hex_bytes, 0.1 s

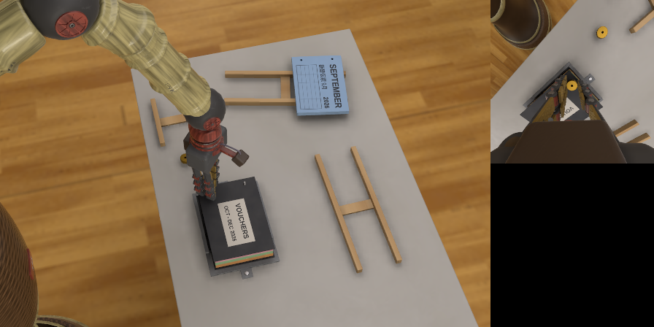R -91 1381 856, -1 100 0, 45 0 89, 23. Base. Camera 1455, -1 83 55, 100 1 0

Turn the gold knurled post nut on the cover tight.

8008008008047FDAA1DC4800800800
